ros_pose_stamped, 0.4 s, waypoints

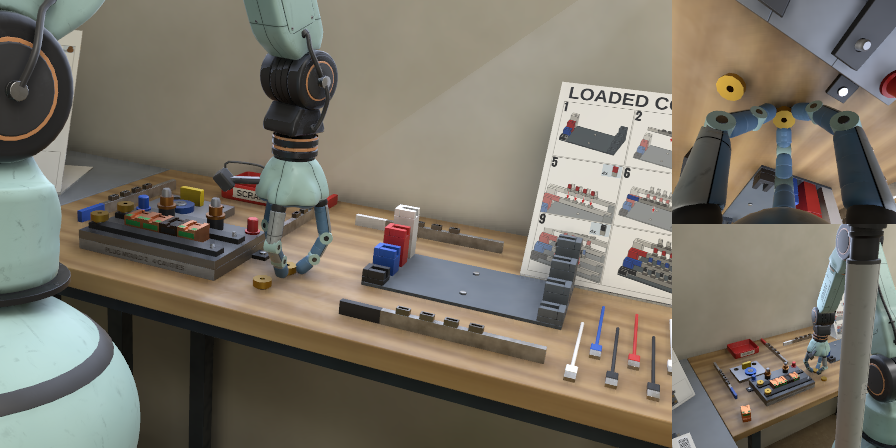R 378 -111 15, 1 0 -100, 100 -1 1, 20, tips 0 -18 146, 16 9 146, -15 9 146. Base. Camera -483 -500 381, 89 34 -31, 37 -92 7
pose: {position: {x: 0.3779, y: -0.1110, z: 0.0149}, orientation: {x: 0.710, y: 0.704, z: 0.003, w: 0.002}}
gripper: {position: 0.0203}
thumb: {thumb_x: 0.0000, thumb_y: -0.0184, thumb_z: 0.1461}
index: {index_x: 0.0163, index_y: 0.0087, index_z: 0.1458}
middle: {middle_x: -0.0153, middle_y: 0.0087, middle_z: 0.1461}
base: {forward: 0.0000, left: 0.0000, turn_left: 0.000}

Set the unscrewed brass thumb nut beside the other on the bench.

pose: {position: {x: 0.3777, y: -0.1107, z: 0.0156}, orientation: {x: 0.709, y: 0.705, z: 0.003, w: 0.002}}
gripper: {position: 0.0186}
index: {index_x: 0.0164, index_y: 0.0082, index_z: 0.1459}
middle: {middle_x: -0.0154, middle_y: 0.0083, middle_z: 0.1462}
base: {forward: -0.0003, left: -0.0002, turn_left: 0.000}
